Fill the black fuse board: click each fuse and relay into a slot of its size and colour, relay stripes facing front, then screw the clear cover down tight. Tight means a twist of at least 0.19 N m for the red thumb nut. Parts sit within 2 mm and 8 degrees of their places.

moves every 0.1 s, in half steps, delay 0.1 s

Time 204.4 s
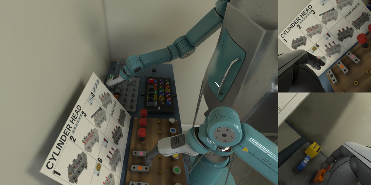C540 R469655425497600500401497510023t515520625i515573625m506543574e560599455 L525627316503600500600497492096t515512623i521394624m504394625e609601282

hold
hold
Rt500506500i500495500
hold
Rt500506500
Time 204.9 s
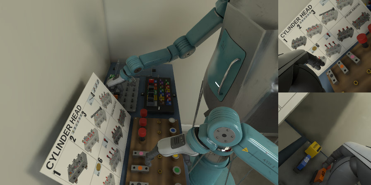C540 R469655426497600500401497510018t515524625i515570625m506543574e560599455 L525627316503600500600497492096t515512623i521394624m504394625e609601282

Rt500505500i500495500
Rt500505500i500495500
Rt500501500i500499500
Rt500507498i500494498m500500499
Rt501513496i501488496m500500497
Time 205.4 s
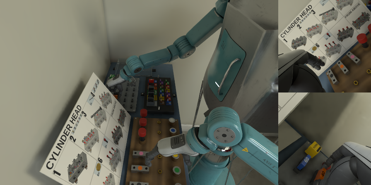C540 R469655426497600500401497510014t515527625i515568626m506543574e560599455 L525627316503600500600497492096t515512623i521394624m504394625e609601282

Rt501516495i502485496
Rm500500497
R500494500t501516496i502485496m500500497
R500482500t501515496m500500497
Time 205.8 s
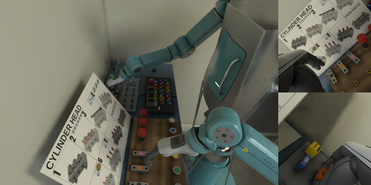C540 R469655426497600500401497510011t515529624i515568625m506543571e560599455 L525627316503600500600497492096t515512623i521394624m504394625e609601282

R500466500m500500497
R503446501
R521444510m500500497
R550456524
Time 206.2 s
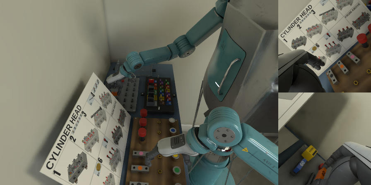C540 R470646426497600500401497510011t515529624i515567625m506544567e561599459 L525627316503600500600497492096t515512623i521394624m504394625e609601282

R574474534i503484496m500500497
R585490539
R589500538
R590502540m500501498e576498562
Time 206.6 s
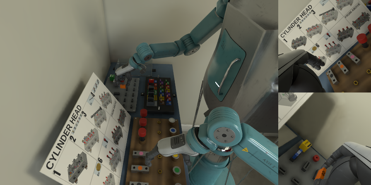C540 R483642432496600500401496510012t515529624i516567625m506544564e572601468 L525627316503600500600497492096t515512623i521394624m504394625e609601282

R589500541
R589502541
R588502539
R588502539
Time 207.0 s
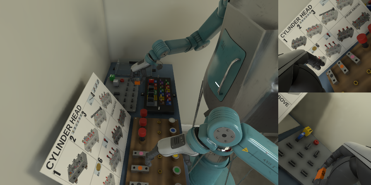C540 R505642442496600500401496510012t515529624i516567625m506545563e593598483 L525627316503600500600497492096t515512623i521394624m504394625e609601282

R575510536
R557524526
R535530515
R512526507
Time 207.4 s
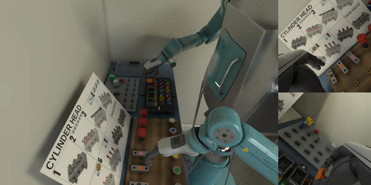C540 R520645448497600500401497510012t515529624i516567625m506545563e605593490 L525627316503600500600497492096t515512623i521394624m504394625e609601282

R501518502
R500510500
hold
hold
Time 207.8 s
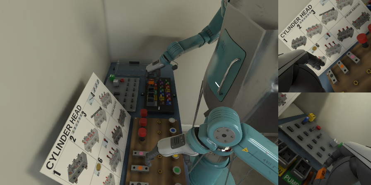C540 R520648449497600500401497510012t515529624i516567625m506545563e606594489 L525627316503600500600497492096t515512623i521394624m504394625e609601282

hold
R500502500500502500500t502524491i503476491m500500501
R501506502t504533486i505467485
R501510502t504534486i505466485
R500512500t504534485i506466485
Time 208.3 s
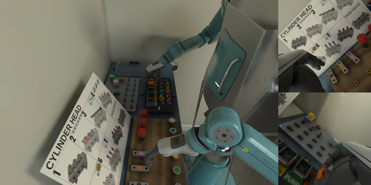C540 R521649449497600500401497511011t515529624i515567625m506545563e606594489 L525627316503600500600497492096t515512623i521394624m504394625e609601282

R500514500m500501499
R501518502
R504520502500500500500
R504522502
